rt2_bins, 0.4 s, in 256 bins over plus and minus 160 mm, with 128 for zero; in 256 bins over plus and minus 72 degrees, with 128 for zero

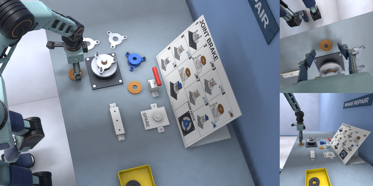R 372 184 875, 1 0 -100, 0 100 0, 92. Base. Camera 278 -641 2384, 19 39 -90, 96 -25 9

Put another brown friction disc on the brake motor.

0 128 128 112 129 128 127 124 128 128 128
